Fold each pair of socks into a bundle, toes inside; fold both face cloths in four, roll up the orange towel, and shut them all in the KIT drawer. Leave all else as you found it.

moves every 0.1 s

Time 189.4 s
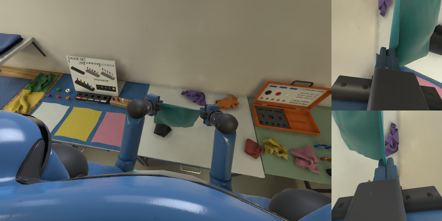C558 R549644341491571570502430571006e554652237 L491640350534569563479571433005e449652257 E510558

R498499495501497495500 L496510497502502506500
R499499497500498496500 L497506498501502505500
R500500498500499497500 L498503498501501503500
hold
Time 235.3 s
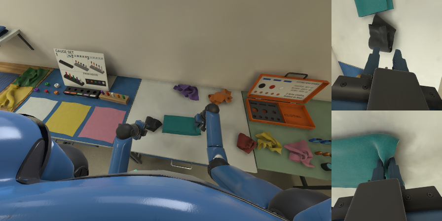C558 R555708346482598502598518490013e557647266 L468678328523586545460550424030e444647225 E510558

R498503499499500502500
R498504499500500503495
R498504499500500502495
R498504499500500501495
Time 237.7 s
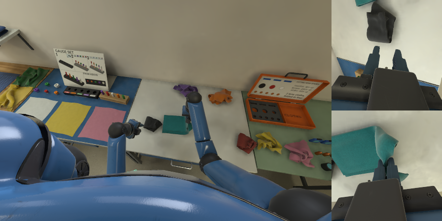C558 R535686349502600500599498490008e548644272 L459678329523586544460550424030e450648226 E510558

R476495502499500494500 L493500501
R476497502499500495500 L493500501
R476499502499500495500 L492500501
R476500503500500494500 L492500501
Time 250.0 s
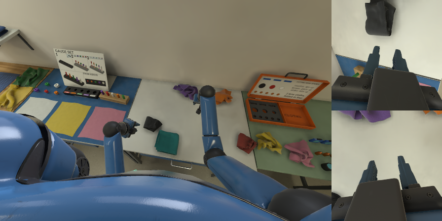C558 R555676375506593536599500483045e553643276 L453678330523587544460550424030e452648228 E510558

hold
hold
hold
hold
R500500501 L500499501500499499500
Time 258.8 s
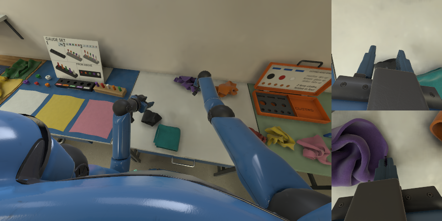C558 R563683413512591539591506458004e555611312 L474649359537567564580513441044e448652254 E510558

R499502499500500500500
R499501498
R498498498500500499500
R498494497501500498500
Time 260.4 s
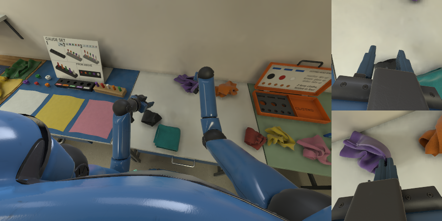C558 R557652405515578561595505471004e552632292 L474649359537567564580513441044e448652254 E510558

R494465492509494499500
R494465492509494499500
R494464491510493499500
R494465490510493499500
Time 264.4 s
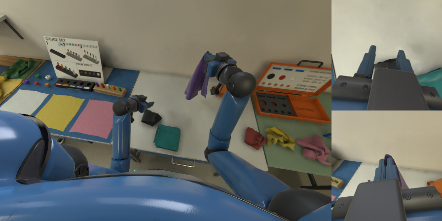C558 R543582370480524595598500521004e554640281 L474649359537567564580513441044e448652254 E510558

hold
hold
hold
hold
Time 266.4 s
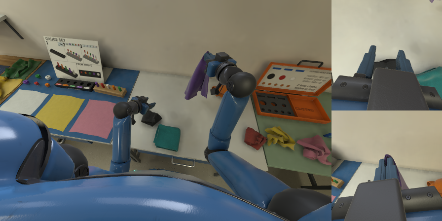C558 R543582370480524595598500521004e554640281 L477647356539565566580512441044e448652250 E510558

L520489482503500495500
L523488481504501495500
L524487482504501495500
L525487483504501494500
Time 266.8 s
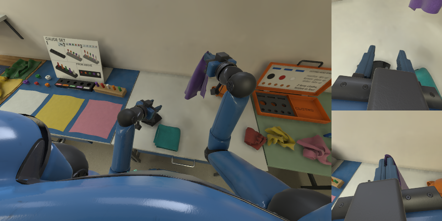C558 R543582370480524595598500521004e554640281 L487642348544558569580509441047e445651242 E510558

L526488485504501494500
L527488488504500494500
L528488490504500494503
L528488492504501494500
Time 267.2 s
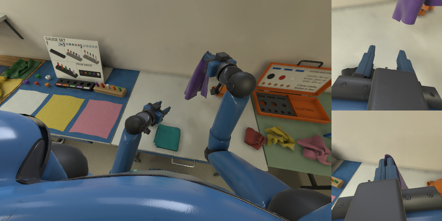C558 R543582370480524595598500521004e554640281 L499637342548549572581506442047e441651240 E510558

L529489495504501495500
L530489497504500495500
L531487497504500495500
L532487498504500496500
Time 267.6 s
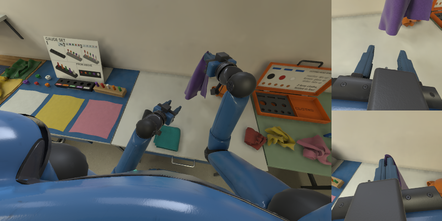C558 R543582370480524595598500521004e554640281 L511632341552542575581503442050e441651244 E510558

L532488499504500496500
L532489500504500496500
L532491501504500496500
L530492501503499495500
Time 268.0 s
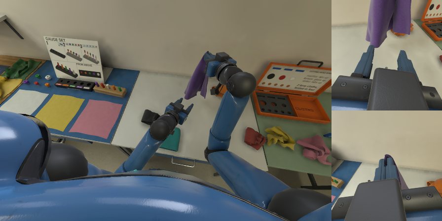C558 R543582370480524595598500521004e554640281 L527627341554533578582502443050e446652252 E510558

L529494502503499495500
L527498505503500497500
L524501508
R500499500500499500500 L519503509
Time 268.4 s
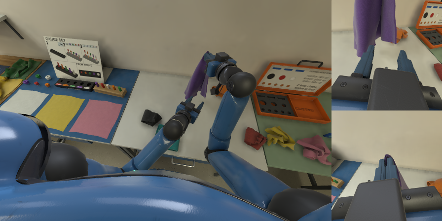C558 R543582370480524595598500521004e554640281 L538625343554528579582500443050e452652257 E510558

L514504509
L509504507
R499500499 L505502504
L502501501
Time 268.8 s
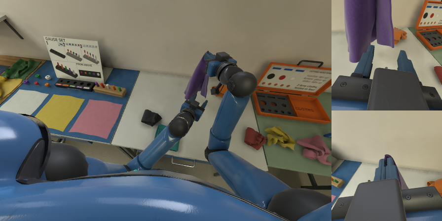C558 R543582370479525595598500521004e555640281 L544627346555528579582500443050e456652259 E510558

hold
hold
hold
hold
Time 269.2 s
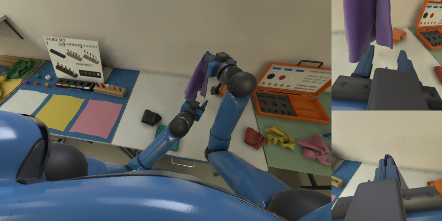C558 R543582370479525595598500521004e555640281 L544627346555528579582500443050e456652259 E510558

hold
hold
hold
hold
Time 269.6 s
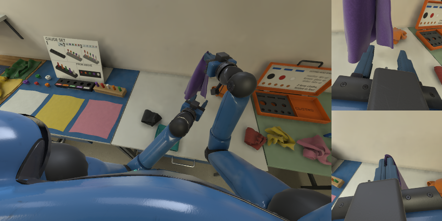C558 R543582370479525595598500521004e555640281 L544627346555528579582500443050e456652259 E510558

hold
hold
hold
hold
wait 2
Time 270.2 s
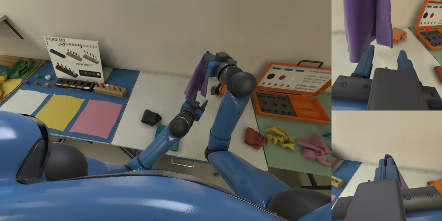C558 R543582370479525595598500521004e555640281 L544627346555528579582500443050e456652259 E510558

hold
hold
L502500502
L504501504
L506502507
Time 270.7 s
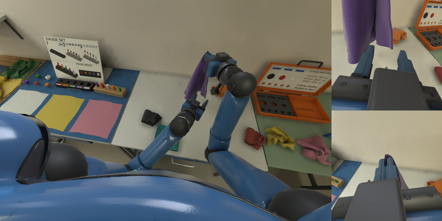C558 R543582370479525595598500521004e555640281 L545628347555528579582500443050e457652260 E510558

L507503508
L508503509
L508503509
L508503509
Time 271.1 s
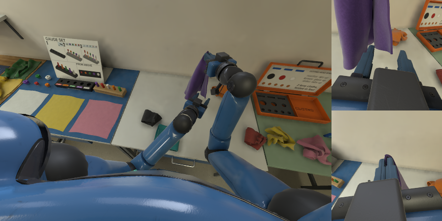C558 R543582370479525595598500521004e555640281 L548629351555528579582500443050e460651263 E510558

L507503508
L506502506
L505502504
L502501502
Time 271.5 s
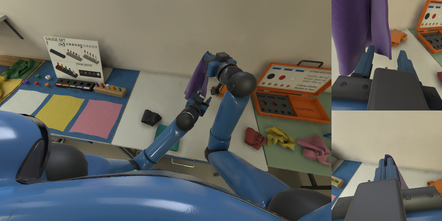C558 R543582370479525595598500521004e555640281 L551630354555528579582500443050e462650265 E510558

hold
L500499500
hold
L500500500500500500492
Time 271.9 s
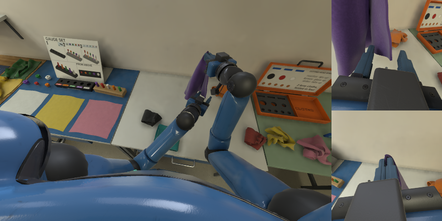C558 R543582370479525595598500521004e555640281 L551630355555528579582500443050e463650265 E510558

hold
hold
hold
hold
hold
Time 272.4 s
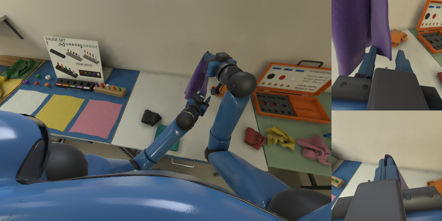C558 R543582370479525595598500521004e555640281 L551630355555528579582500443042e462650265 E510558

L500500499500500500488
hold
L500499500
L500499500500500500489
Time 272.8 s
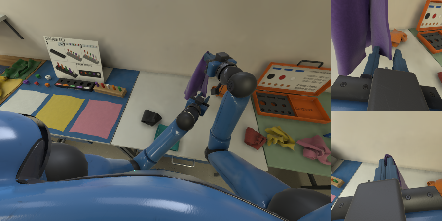C558 R543582370479525595598500521004e555640281 L551630354555528579582500443030e462650265 E510558

hold
L500500500500500500490
hold
hold
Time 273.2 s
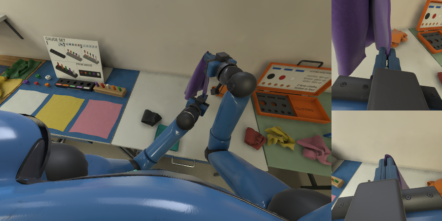C558 R543582370479525595598500521004e555640281 L551630355555528579582500443008e462650265 E510558

hold
L500499500500500500495
hold
hold
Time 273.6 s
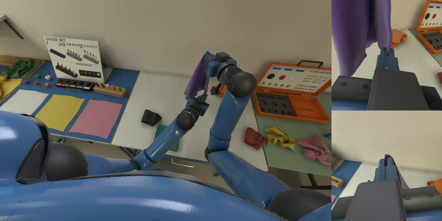C558 R543582370479525595598500521004e555640281 L551630355555528579582500443003e463650265 E510558

L500500499
hold
hold
hold
hold
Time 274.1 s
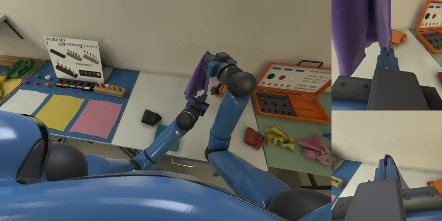C558 R543582370479525595598500521004e555640281 L551630354555528579582500443003e463650265 E510558

hold
hold
R500497500 L500497500
R500491500e500492500 L500492500e499493500
R500484500e500485498 L500485500e499484499
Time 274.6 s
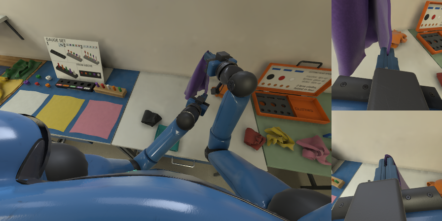C558 R543581370479524595598500521004e555641281 L551630354555528579582500443003e463651265 E510558

R500479499e500479499 L499479500e499479500
R500475499e500477503 L499474499e501479501
R500474499e500477504 L500474499e501479501
R499477500e500478502 L501477500e501479501
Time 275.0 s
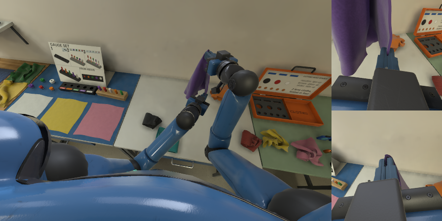C558 R543580370479525595598500521004e555640283 L551629354555528579582500443003e463651265 E510558

R499479500e500480500 L500479500e500480500
R500480500e500481499 L500480500e499480499
R500480500e500480499 L500479500e499480500
R500479500e500480499 L500479500e499480500
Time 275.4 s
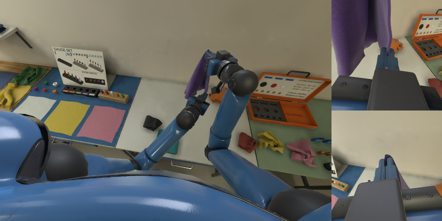C558 R543580370479525595598500521004e555640283 L551629355555528579582500443003e463651265 E510558

R500478499e500480500 L500479500e500480500
R500480499e500480499 L500480500e499480499
R500483500e500482496 L500483500e498480498
R500489500e500487493 L500489500e497484498
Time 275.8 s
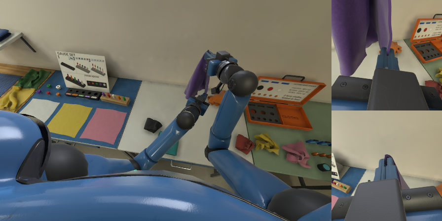C558 R543581370479524595598500521004e555640282 L551630355555528579582500443003e463651265 E510558

hold
hold
hold
hold
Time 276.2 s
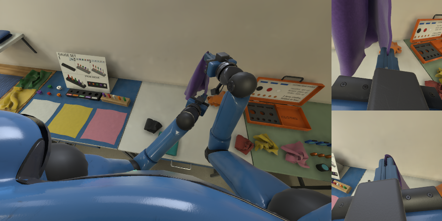C558 R543582370479525595598500521004e555640281 L551630355555528579582500443003e463650265 E510558

hold
L500499499
hold
hold
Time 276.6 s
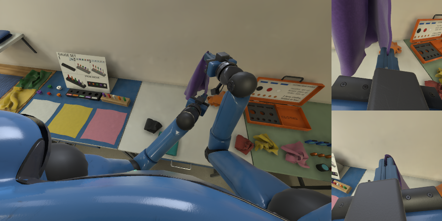C558 R543582370479525595598500521004e555640281 L551630355555528579582500443003e463650265 E510558

hold
hold
hold
hold
R499499499500500501500 L499500499
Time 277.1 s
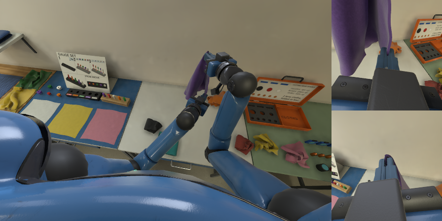C558 R543582370479525595598501521004e555640281 L551630354555528579582500443003e463650265 E510558

R500500499500501502500 L498500499501501501500
R500501498499501503500 L497501499501502502500
R501502497497502505500 L496502498501502503500
R502503497496503507500 L495504498502503505500
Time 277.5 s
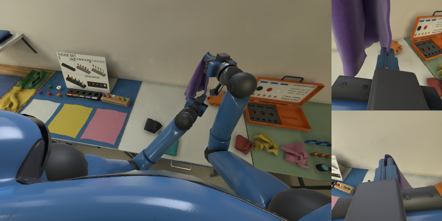C558 R543582369481526595598507518004e554640281 L550631354556529578581504441003e461651264 E510558

R502504496495503509500 L494504497502503506500
R502505495494504511500 L492505497502504507500
R503506494494505512500 L491506496502505508500
R503507493494506513500 L490506496503505508500
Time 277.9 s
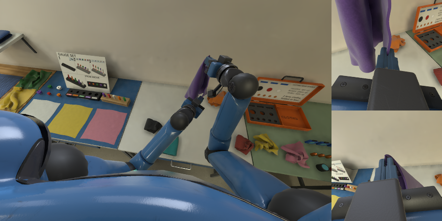C558 R544585367482531593596525510004e555640281 L546634352557533575575515436003e459651262 E510558

R504508493493506514500 L489505496503505508500
R504508493492505514500 L489506496502506509500
R505508493493505514500 L489506497502506509500
R505508493493506514500 L489506497503505508500
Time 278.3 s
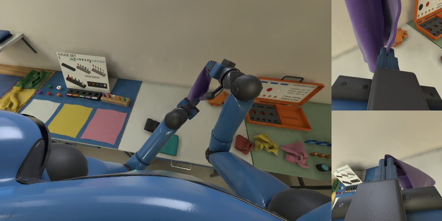C558 R546589364483538591589546498004e556640280 L541636351559537571567527431003e455652261 E510558

R506508493493506513500 L488506497503505508500
R506509492493506513500 L487505497503505509500
R506509492493506514500 L487504497503505509500
R507509492493506514500 L487504497502505509500
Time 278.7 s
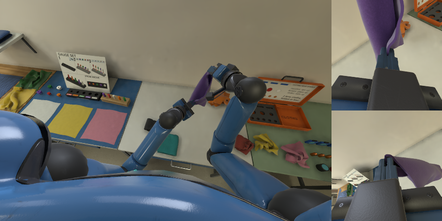C558 R549593361482544588577562485004e557641279 L535639350559542569557538427003e453652258 E510558

R507510492492506514500 L487503497502506508500
R507511492493505514500 L487502498503506509500
R508512492493505513500 L486501499503505509500
R508512491493506513500 L486501498503505508500
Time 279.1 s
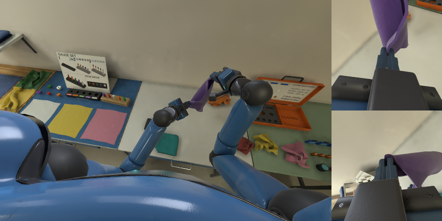C558 R552598357480550584561574471004e560642276 L529640349559548565545548424003e451652257 E510558

R507512491493506514500 L486502498502505508500
R507513491493506514500 L486501498502505509500
R507514491493506513500 L487501498503506509500
R506514491493505513500 L487500499503505509500
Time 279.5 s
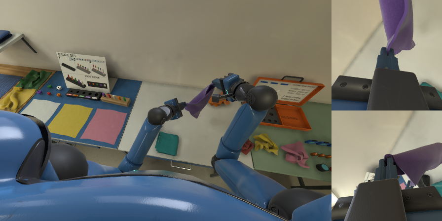C558 R555604353477554581542581458004e562644272 L523640348558553562532556423003e450652256 E510558

R506515490493505514500 L488499499503505509500
R506516490493506514500 L488498499503505509500
R505516491493506514500 L488498499502505508500
R505516491493506513500 L489498499502505508500
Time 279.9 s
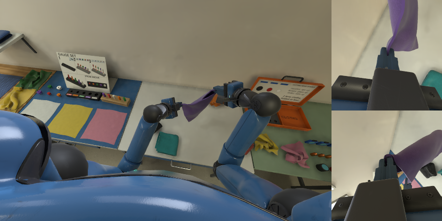C558 R558610349472557578523582448004e563647266 L518640347556557560520561424003e450652257 E510558

R504516491493506513500 L490498499503506509500
R503516491493506514500 L490497498503506509500
R502516491492505514500 L491497498502505509500
R502515491493505513500 L492498498502505509500
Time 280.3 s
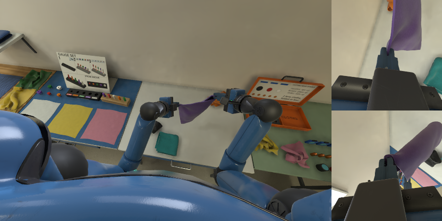C558 R559619345466559573498577437004e563649259 L514639347552563558503566425003e451652259 E510558

R502516491493506513500 L493498499503505509500
R501516491493506514500 L493498498503505508500
R500515492493506514500 L493498498502506508500
R500515492493506513500 L493499498502506509500
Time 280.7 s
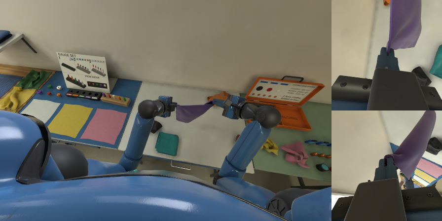C558 R560625342461559571479569431004e562650252 L511638346549567556490568428003e452652261 E510558

R500515492493505513500 L493500498503505509500
R499514492493505514500 L494500497503505509500
R499513492493506514500 L495500497503505509500
R499513492493506513500 L495500497503505508500
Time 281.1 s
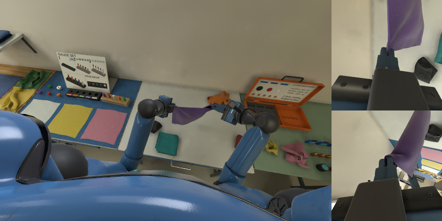C558 R559631338454557568460555427004e560651246 L508638345544570556475569432003e453652262 E510558

R499513493493505513500 L495500497502505508500
R499511494494505511500 L495500497502505507500
R499510495495504510500 L496501498502504506500
R499508496496503508500 L497501499501503505500
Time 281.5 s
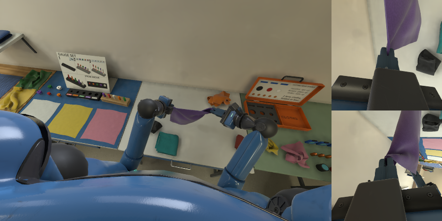C558 R559637335449555566446539426004e557652241 L506639344540573555462568437003e453652262 E510558

R499505496496503506500 L499500498501503504500
R499503498497502504500 L499499499501502503500
R500502499499501502500
R500501499 L499500500500500501500
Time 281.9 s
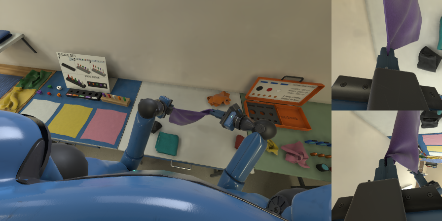C558 R559638334448554566442534426004e556652239 L505638343538574555458567439003e454652263 E510558

hold
hold
hold
hold
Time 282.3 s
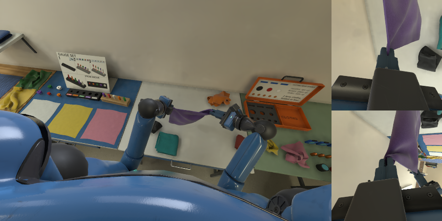C558 R559638334448554566442534426004e556652239 L505639343538575555458567438003e454652263 E510558

hold
hold
hold
hold
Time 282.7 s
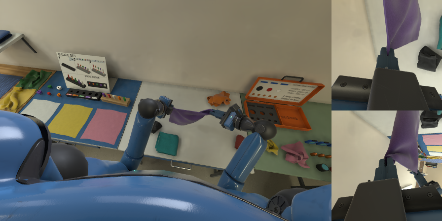C558 R559638334448554566442534426004e556652239 L505639343538575555458567438003e454652263 E510558

hold
hold
hold
hold
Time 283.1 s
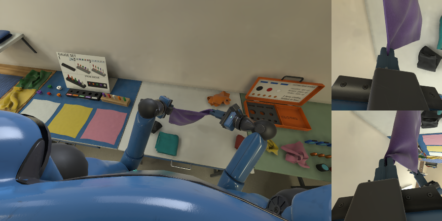C558 R559638334448554566442534426004e556652239 L505639343538575555458567438003e454652263 E510558

R500500500499501501500
R500500500499503502500
R500499500499505502500
R500499500499507503500
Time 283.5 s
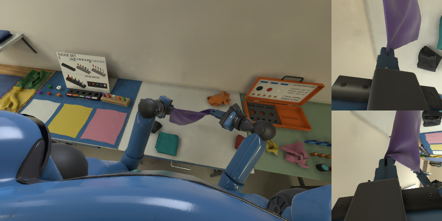C558 R559638334450554568437531429004e556652238 L505639343538575555458567438003e454652263 E510558

R500499500499510504500
R501499500499511505500
R501500500498512505500
R501499500498512505500
